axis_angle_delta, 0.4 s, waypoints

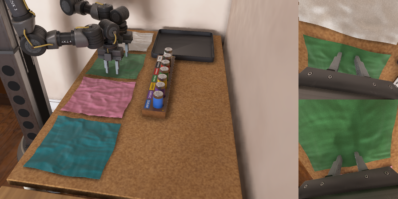R 400 -120 16, 0 0 -100, 99 -16 0, 39. L 428 58 16, 0 0 -100, 99 -16 0, 40. Base. Camera 602 -1211 677, -2 80 -61, 100 2 0

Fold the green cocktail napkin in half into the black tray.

right position: 0.0 0.0 -0.5
left position: 0.0 0.0 -0.5
base: 0.0 0.0 0.0
